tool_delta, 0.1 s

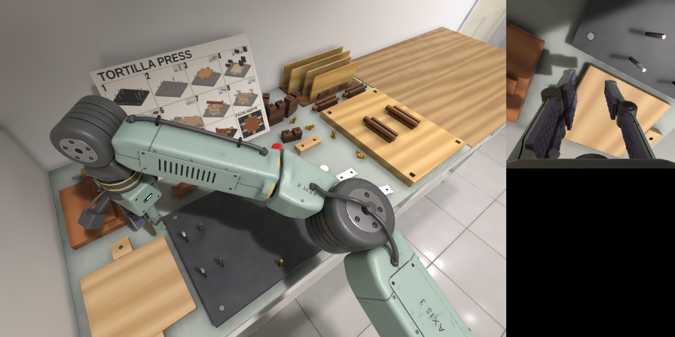R -198 465 233, 0 100 -1, 87 0 -48, 33. Base. Camera 1444, 2 78 63, 100 -3 0

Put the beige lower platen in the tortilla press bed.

R492493498500500457504 B500500500
